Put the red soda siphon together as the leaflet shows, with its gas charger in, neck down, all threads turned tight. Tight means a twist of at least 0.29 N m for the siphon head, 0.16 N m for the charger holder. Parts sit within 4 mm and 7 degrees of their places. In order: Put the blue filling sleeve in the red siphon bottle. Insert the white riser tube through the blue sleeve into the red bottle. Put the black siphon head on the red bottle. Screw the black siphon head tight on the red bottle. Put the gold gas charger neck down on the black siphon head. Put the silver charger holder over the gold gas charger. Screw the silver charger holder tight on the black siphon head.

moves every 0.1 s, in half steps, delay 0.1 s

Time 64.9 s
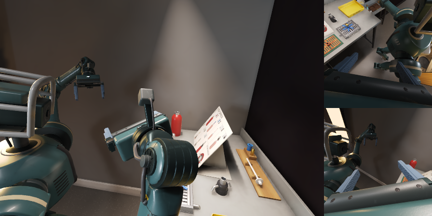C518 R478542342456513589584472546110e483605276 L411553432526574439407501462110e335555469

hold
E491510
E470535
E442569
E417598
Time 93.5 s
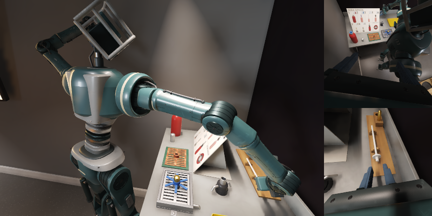C518 R618627380532568566595474481028e544542354 L410492501555574462442501418110e327495491

hold
R500504504
R502508511
R507516520500502500500
R509522527
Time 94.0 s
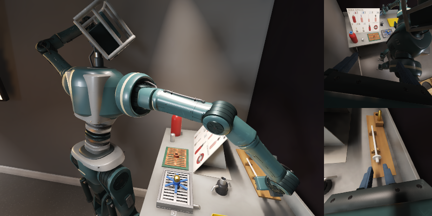C518 R618628381532568566595474481028e544542355 L410492501555574462442501418110e327495491

R510526530
R511528528e513524533
R510524523e510524525
R508520518e506520519
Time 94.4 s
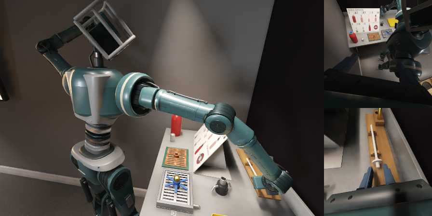C518 R621634387532568566595474481028e548545363 L410492501555574462442501418110e327495491

R506512513
R502508505
hold
hold
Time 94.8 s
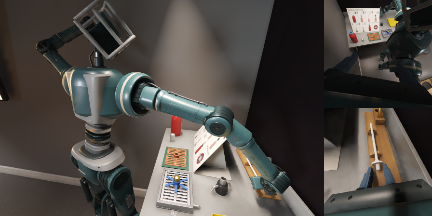C518 R622636390532568566595474481028e549549366 L410492501555574462442501418110e327494491

R502500501500500500472
R500500500
hold
hold
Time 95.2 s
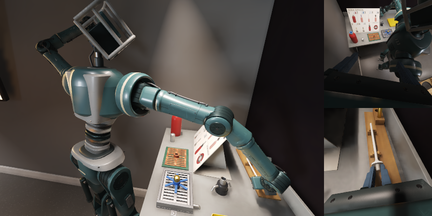C518 R622636390532568566595474481012e549549366 L410492501555574462442501418110e327494491

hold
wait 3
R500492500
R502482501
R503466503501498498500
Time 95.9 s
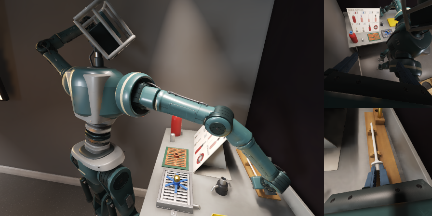C518 R622636390532568566595474481011e549548366 L410492501555574462442501418110e327494491

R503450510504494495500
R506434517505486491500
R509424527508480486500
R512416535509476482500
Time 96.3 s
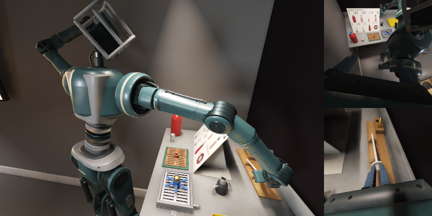C518 R623625392531566569594471485012e547543359 L410492501555574462442501418110e327494491

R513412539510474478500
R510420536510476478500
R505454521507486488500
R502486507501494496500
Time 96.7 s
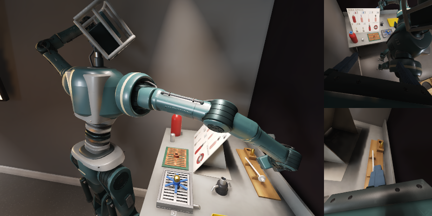C518 R625607400527556578590457499000e544540355 L410492501555574462442501418110e327494491

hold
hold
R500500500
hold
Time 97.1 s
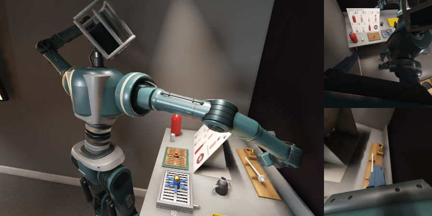C518 R625605400526555579589455501000e544540355 L410492501555574462442501418110e327494491

hold
R495508490496502499500
R492520476494506498528
R488536459489512496500
R484552447484516496500
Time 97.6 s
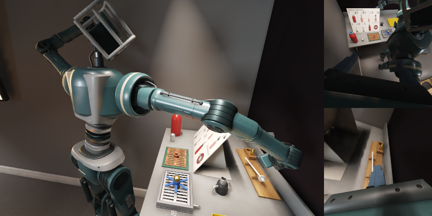C518 R624607398528557577589455501001e543540354 L410492501555574462442501418110e327494491

R481562444482516495500
R483564449482516495500
R489548462489512496500
R494530476493508497500
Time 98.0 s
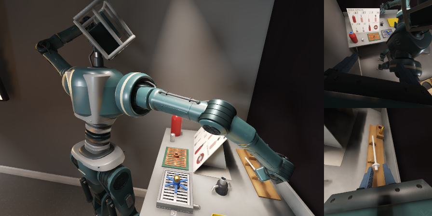C518 R621618388538564567588452496028e540539349 L410492501555574462442501418110e327494491

R497516490
R500506496
R500502500
hold
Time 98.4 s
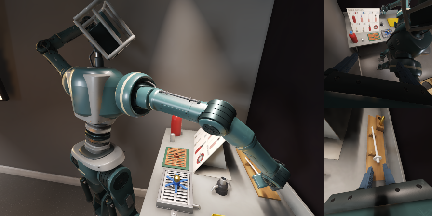C518 R620624383542566562586450494028e540539349 L410492501555574462442501418110e327494491

hold
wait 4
R498502499
hold
R500500500
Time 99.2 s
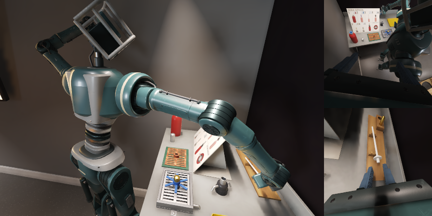C518 R620625383542566562587450494028e540539349 L410492501555574462442501418110e327494491

hold
R502500501
R505506504
R509516510
R514526520
